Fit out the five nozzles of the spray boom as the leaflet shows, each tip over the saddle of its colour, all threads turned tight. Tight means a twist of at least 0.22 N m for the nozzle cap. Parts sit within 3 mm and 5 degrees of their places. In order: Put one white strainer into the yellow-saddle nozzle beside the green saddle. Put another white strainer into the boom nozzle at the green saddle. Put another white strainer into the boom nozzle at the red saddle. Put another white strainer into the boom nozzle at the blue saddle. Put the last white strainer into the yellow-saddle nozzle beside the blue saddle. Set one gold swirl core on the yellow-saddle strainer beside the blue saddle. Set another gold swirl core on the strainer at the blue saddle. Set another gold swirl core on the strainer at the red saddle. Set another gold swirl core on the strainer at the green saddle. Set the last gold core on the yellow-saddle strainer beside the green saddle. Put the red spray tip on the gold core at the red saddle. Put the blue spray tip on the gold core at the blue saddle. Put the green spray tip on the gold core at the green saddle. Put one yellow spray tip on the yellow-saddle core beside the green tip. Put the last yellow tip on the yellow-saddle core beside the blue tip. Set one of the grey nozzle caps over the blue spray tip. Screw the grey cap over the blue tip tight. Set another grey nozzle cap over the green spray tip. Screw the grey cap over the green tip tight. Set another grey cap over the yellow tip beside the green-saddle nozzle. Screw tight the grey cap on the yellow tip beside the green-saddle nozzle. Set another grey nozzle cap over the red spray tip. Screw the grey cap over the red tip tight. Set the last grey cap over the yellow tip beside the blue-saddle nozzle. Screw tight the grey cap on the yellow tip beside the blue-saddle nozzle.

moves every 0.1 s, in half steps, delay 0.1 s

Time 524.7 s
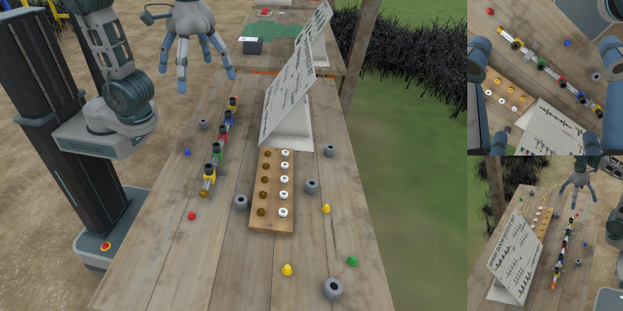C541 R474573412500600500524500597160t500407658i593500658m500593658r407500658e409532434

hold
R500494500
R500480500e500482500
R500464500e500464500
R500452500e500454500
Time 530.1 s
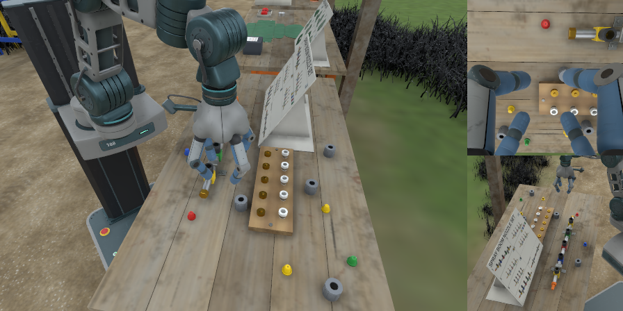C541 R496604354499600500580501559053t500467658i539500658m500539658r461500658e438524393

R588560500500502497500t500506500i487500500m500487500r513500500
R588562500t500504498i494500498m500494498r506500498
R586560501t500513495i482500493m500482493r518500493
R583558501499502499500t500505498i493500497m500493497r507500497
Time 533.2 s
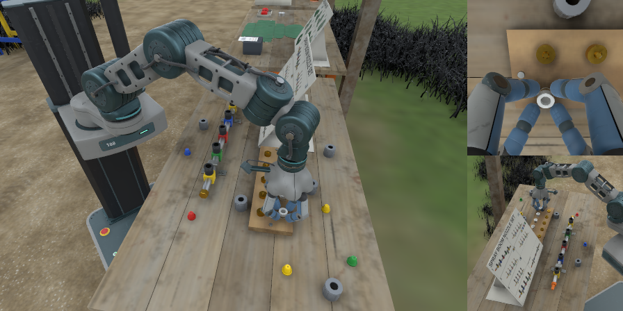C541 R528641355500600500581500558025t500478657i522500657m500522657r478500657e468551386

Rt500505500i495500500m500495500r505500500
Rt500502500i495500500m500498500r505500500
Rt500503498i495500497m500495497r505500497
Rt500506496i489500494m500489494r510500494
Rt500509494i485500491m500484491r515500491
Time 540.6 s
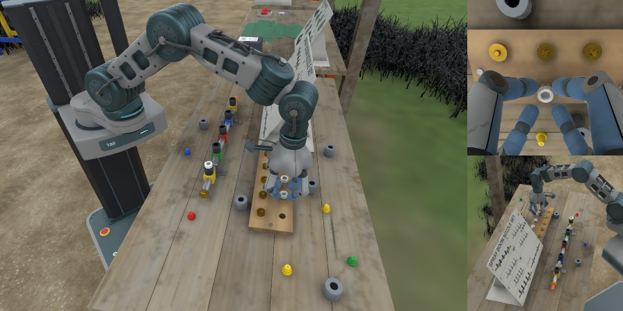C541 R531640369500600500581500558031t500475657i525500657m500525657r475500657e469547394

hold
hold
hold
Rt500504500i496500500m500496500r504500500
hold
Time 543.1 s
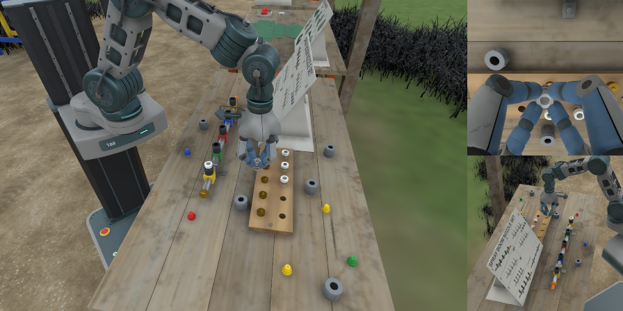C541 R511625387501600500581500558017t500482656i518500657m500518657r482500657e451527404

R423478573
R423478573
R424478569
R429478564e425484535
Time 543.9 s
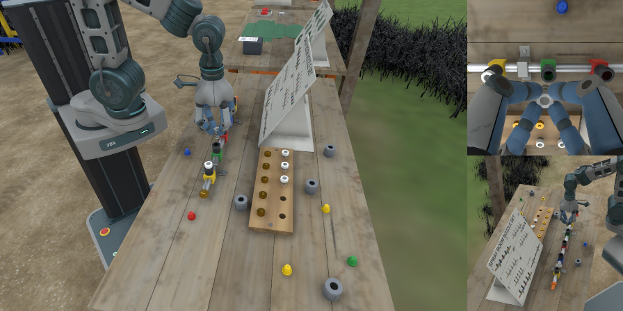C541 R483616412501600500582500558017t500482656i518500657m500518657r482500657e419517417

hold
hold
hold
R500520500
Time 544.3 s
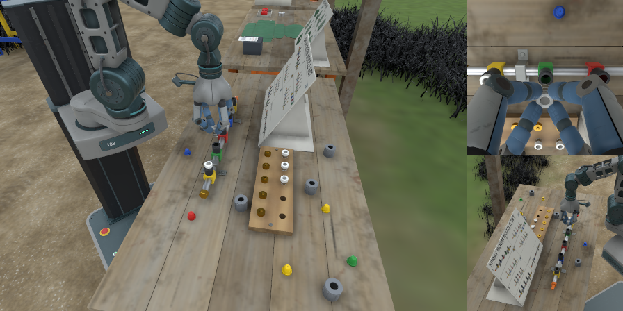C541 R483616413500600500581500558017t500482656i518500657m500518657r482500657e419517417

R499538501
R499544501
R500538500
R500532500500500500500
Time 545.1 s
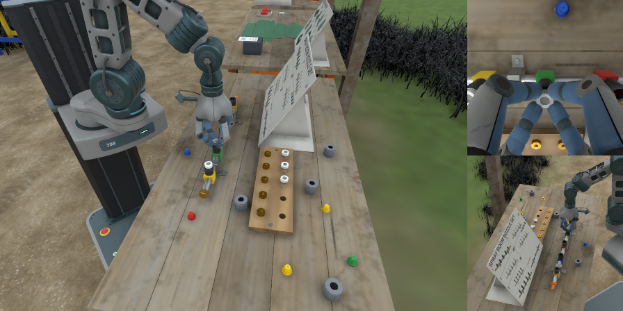C541 R483630413500600500581500558017t500482656i518500657m500518657r482500657e429518417

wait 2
Rt500506498i490500496m499489495r511500495
Rt500502499i497500498m500496498r504500498
Rt500499500i501500500m500501500r499500500
Rt500497500i503500500m500503500r497500500
Rt500495500i504500500m500505500r495500500
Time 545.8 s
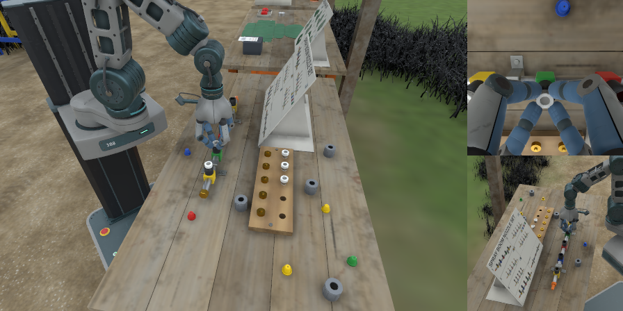C541 R483631413500600500582500558021t500480657i520500657m500520657r480500657e429518417

Rm500504500
Ri503500500m500504500
Ri503500500r498500500
R499496499t500499500
R499480499
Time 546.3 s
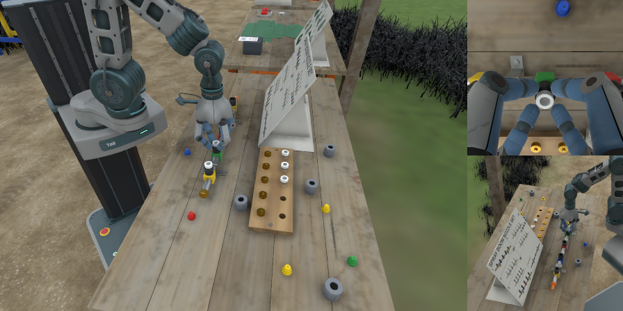C541 R483631413500600500581500558030t500476657i524500657m500525657r476500657e429518417

R503464497
R526454487r499500500
R552456470
R576476456
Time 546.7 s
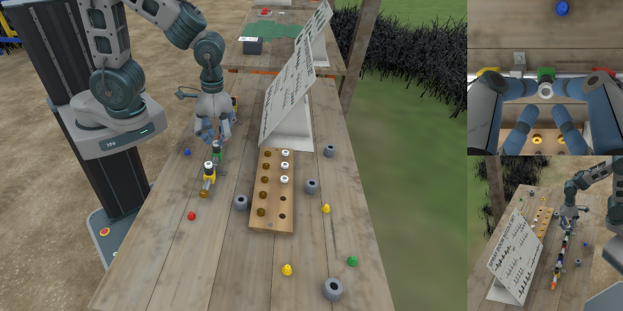C541 R486623411500600500581500558031t500475657i525500657m500525657r475500657e428517416

R591498447
R598512443
R598514441
R596514442
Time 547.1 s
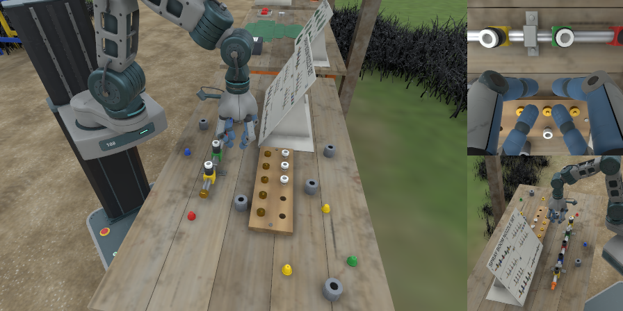C541 R505623401499600500581501558031t500475657i525500657m500525657r475500657e446523411

R598514443
R595514446
R589514449
R569512460
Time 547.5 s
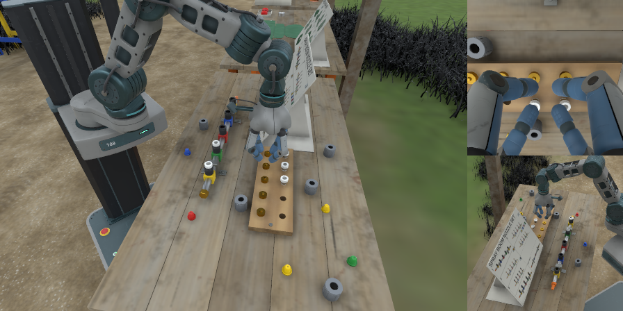C541 R524625389499600501581501558031t500475657i525500657m500525657r475500657e463534406

R549508473
R526502487
R510500496
hold
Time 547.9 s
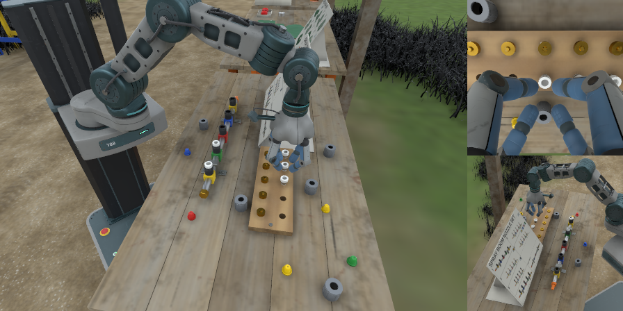C541 R533627384499600500581500558031t500475657i525500657m500525657r475500657e468539404

hold
R500518500
R500538500
R500554500
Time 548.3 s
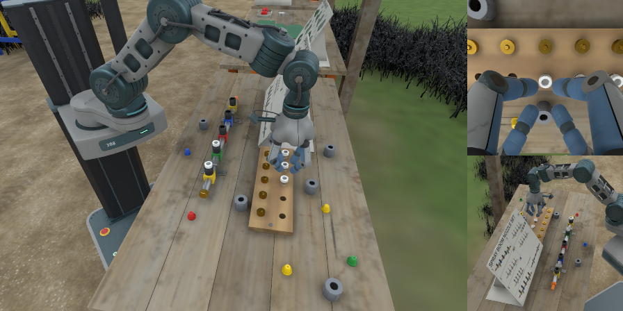C541 R533630384500600500581500558031t500475657i525500657m500525657r475500657e469540404

R500560500
R499552499
R499536499
R500516500
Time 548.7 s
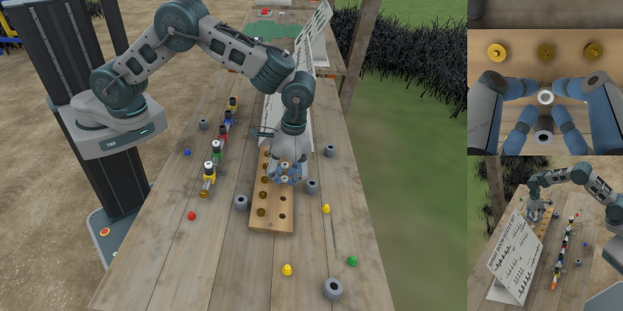C541 R533641384500600500581500558031t500475657i525500657m500525657r475500657e471544403

hold
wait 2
Rt500504500i496500500m500496500r504500500
hold
Rm500496500
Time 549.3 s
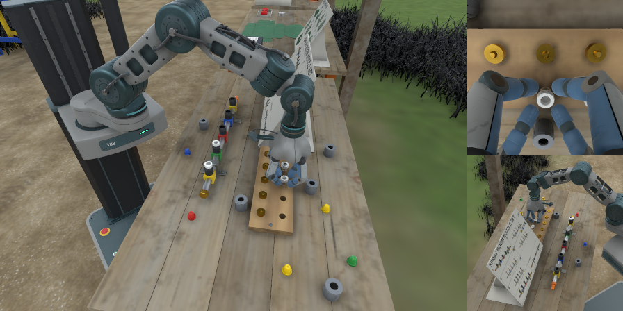C541 R533641384500600500581500558027t500477657i524500657m500523657r476500657e471544403

Rt500504500i496500500m500496500r504500500
Ri496500500m500496500r504500500
Rt500504500i496500500m500495500r504500500
Rt500499500i501500500m500501500r504500500
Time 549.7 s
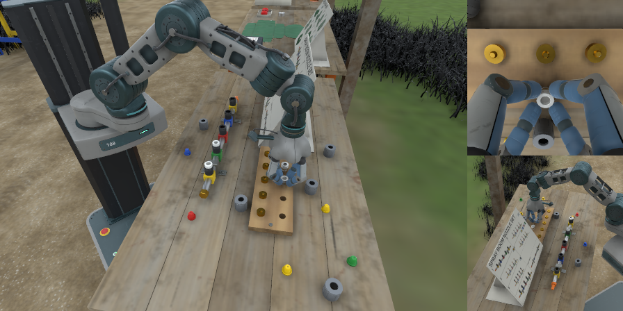C541 R533641384500600500581500558020t500481657i520500657m500520658r480500657e471544403

Rt500502499i496500498m500495498r503500498
Rt500506497i490500495m500489494r509500495
Rt500507497i488500495m500488494r509500495
R500498500i490500495
R500488500m500490495
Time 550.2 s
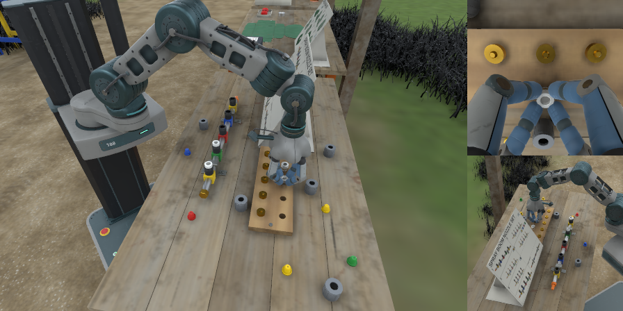C541 R533641384500600500581500558018t500481657i519500657m500518657r482500657e471544403

R500474500
R497464503
R491458508
R474456530
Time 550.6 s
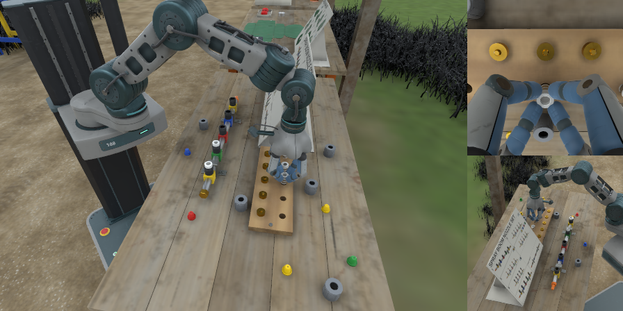C541 R533637384500600500582500558018t500481657i519500657m500518657r482500657e470542403

R455454554
R438460572
R431470579t500507497i489500495m500489495r510500496
R428478584t500508496i487500494m500488494r511500494
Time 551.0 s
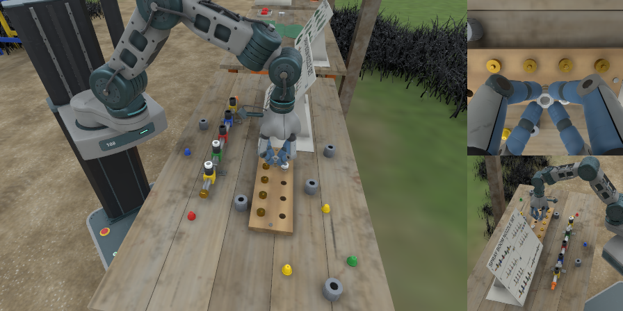C541 R523627396501600500581500558018t500481657i519500657m500518657r482500657e458529411

R428478584t500509495i486500493m500486493r513500493
R428476584
R428476584r512499494
R427478586t500508496
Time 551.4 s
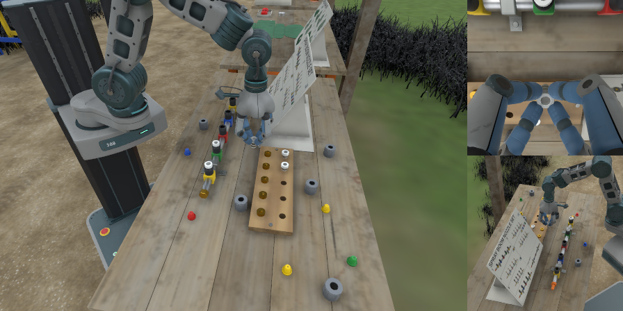C541 R508623413501600500581500558017t500482656i519500657m500518657r483500656e443521418

R428478587
R430478583
R435480577
R450484561
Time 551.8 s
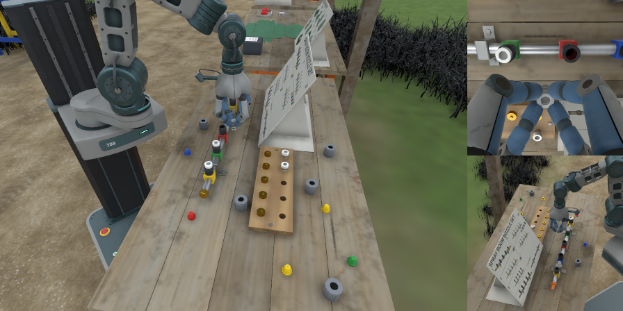C541 R493618430501600500582500558017t500482656i519500657m500518657r482500656e429517424

R465490541
R482494522
R494498508
hold
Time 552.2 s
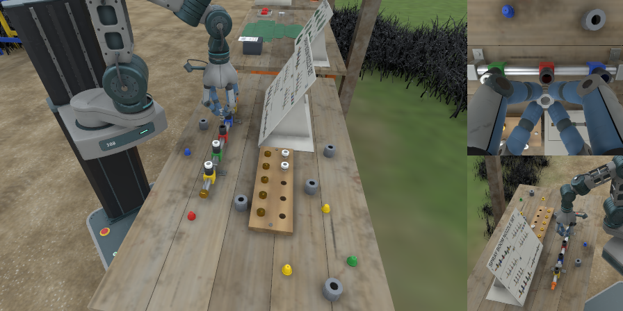C541 R487616437500600500582500558017t500482656i519500657m500518657r482500656e424517424

hold
hold
R499520499
R500538500
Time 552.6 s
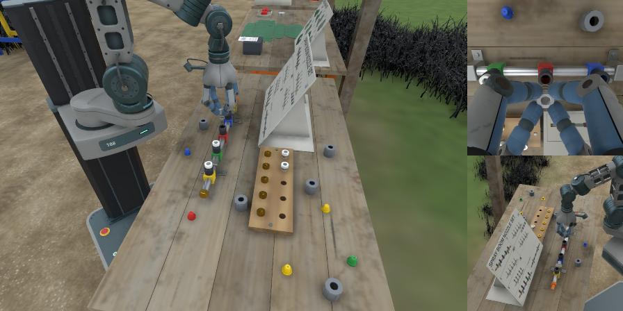C541 R487616438500600500581500558017t500482656i519500657m500518657r482500656e425517425

R500544500
R500538500
R499532499t500508497i485499493m501486493r512499494
R500528500i485499493m501486493r512499494
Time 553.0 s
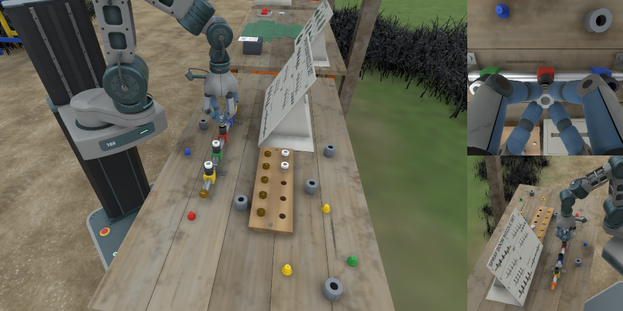C541 R487625438500600500581500558017t500482656i519500657m500518657r482500656e431517426

R500528500i485499493m501486493r512499494
R500526500i486499493m501486493r512499494
Ri486499493m501486493r512499494
R500504500i485499493m501486493r512499494
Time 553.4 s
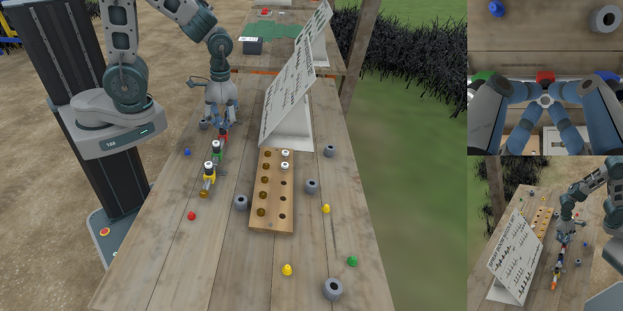C541 R487631438500600500581500558017t500482657i519500657m500518657r482500656e434518426

Ri485499493m502486493r512499494
Ri486499493m502486493r512499494
Ri486499493m502486493r512499494
Rt500504498i493500497m501493497r506500497
Rt500499500i499500500m500499500r501500500
Rt500498500i502500500m500502500r498500500
Rt500496500i504500500m500504500r496500500
Rt500496500i504500500m500504500r496500500
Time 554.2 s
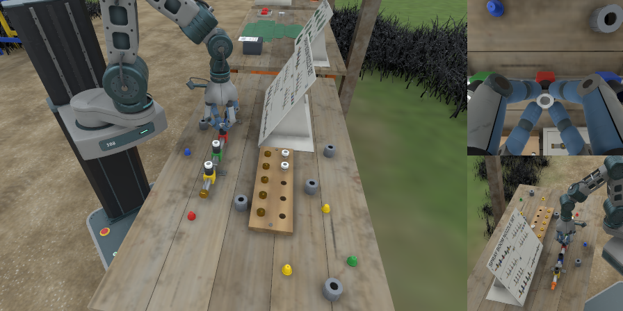C541 R487631438500600500581500558022t500479657i521500657m500520657r480500657e434518426

Ri503500500r497500500
Rt500498500i503500500m500503500r497500500
Rt500498500
R500490500m500502500
R500474500t500499501r498500501
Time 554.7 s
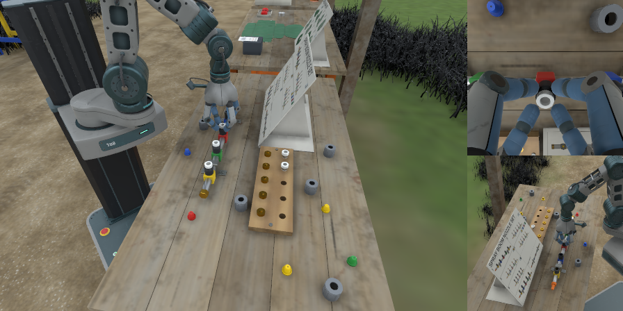C541 R487630438500600500581500558030t500475657i525500657m500524657r476500657e434518426

R507458490
R523450475
R542458455
R560478438
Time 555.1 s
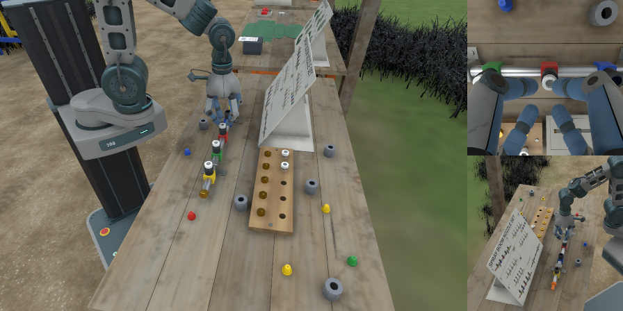C541 R491621433500600500582500558031t500475658i525500657m500525657r475500657e431517424

R570496428
R574504424
R574506424
R573506426
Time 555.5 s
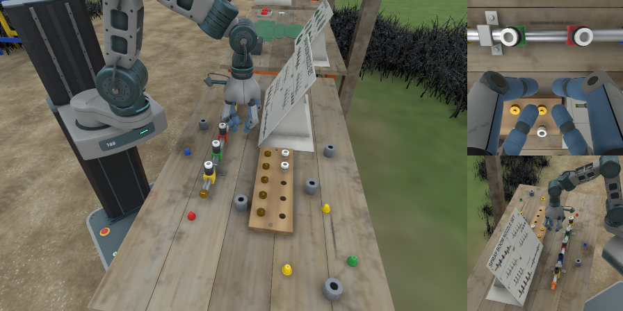C541 R506621418499600500581500558031t500475658i525500657m500525657r475500657e444521419

R578510429
R581512434
R582516442
R583518451
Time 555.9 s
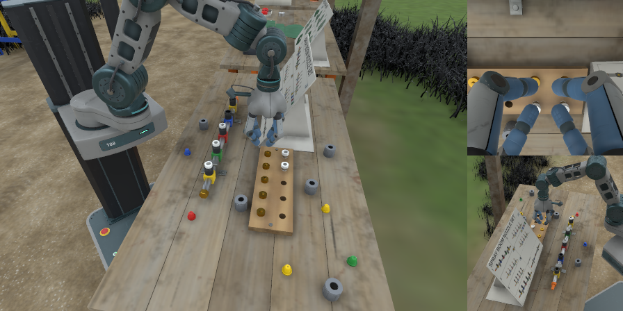C541 R521623405499600501582501558031t500475658i525500657m500525657r475500657e455526415

R575518465
R557516482
R534510493
R514504498
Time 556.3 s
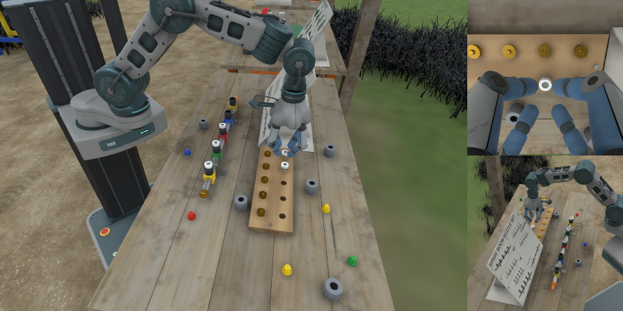C541 R535627399499600500581500558031t500475658i525500657m500525657r475500657e469538411

hold
hold
hold
R500500500
R500510500
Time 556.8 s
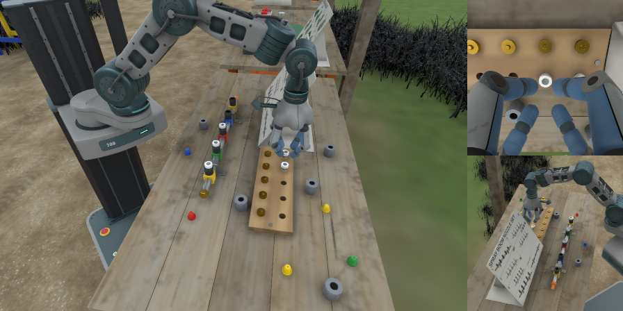C541 R536627399500600500581500558031t500475658i525500657m500525657r475500657e469538412

R500528500
R500546500
R500558500
R500556500
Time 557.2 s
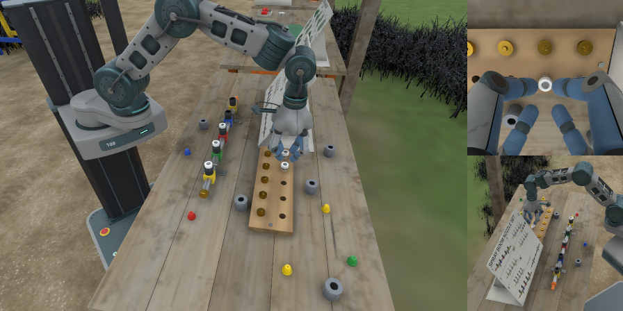C541 R536633399500600500581500558031t500475658i525500657m500525657r475500657e471540411

R500544500
R500526500
hold
hold
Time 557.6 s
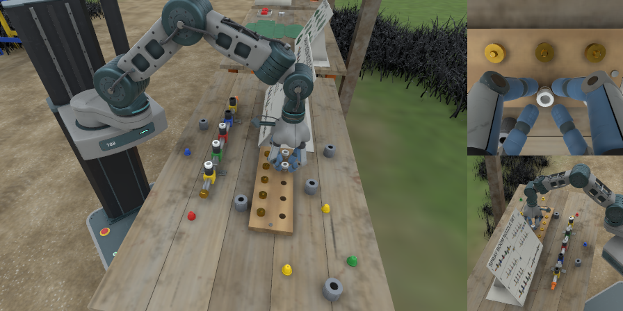C541 R536641399500600500581500558031t500475658i525500657m500525657r475500657e473543411

hold
Rt500506500i496500500m500495500r505500500
hold
Rt500506500i496500500m500495500r505500500
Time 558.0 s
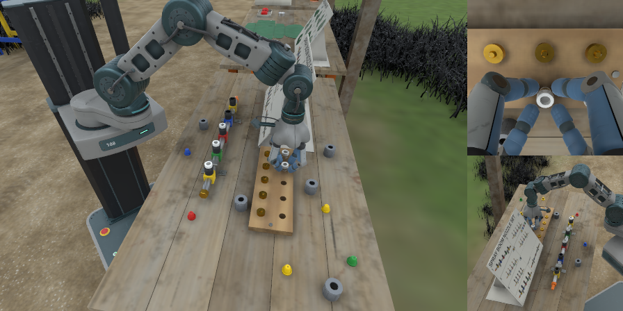C541 R536641399500600500581500558024t500479658i523500657m500522657r478500658e473543411

Rt500506500i496500500m500495500r505500500
Rt500506499i496500500m500495500r505500500
Rt500501499i496500500m500500499r505500500
Rt500504498i497500498m500495497r504500498
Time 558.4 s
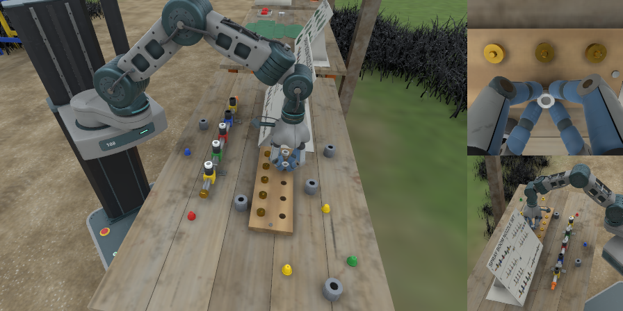C541 R536641399500600500581500558019t500482658i520500658m500521658r481500658e473543411

Rt500508496i491500495m500488494r509500495
Rt500512495i486500493m500483492r514500492
Rt500511495i486500493m500483492r515500492
R500494500i486500493
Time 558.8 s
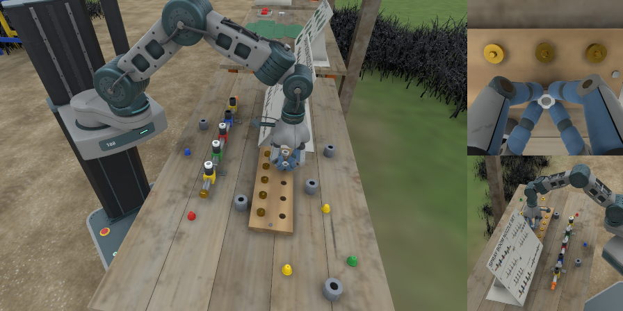C541 R536641399500600500582500558017t500484657i519500657m500520657r483500657e473543411

R500482500r513500493
R497466500
R491456503
R470452503
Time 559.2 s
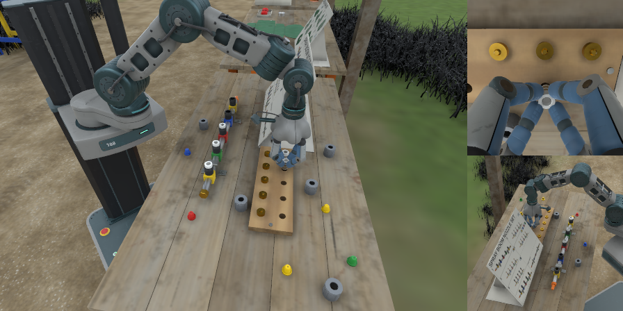C541 R535635399500600500581500558017t500484657i519500657m500520657r483500657e471540411

R440448510
R416450519
R406458534
R409470553
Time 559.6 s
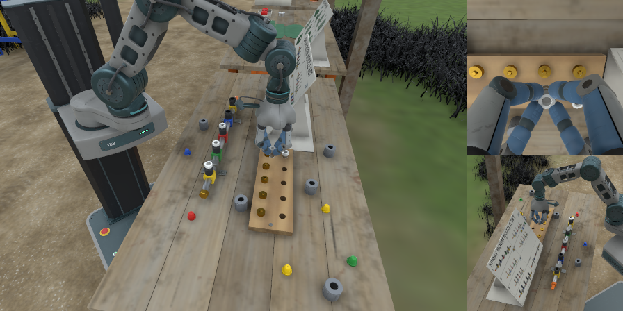C541 R520626403501600500582499558017t500484657i519500657m500520657r483500657e456528413

R421476574
R437480590
R446482600
R452484603
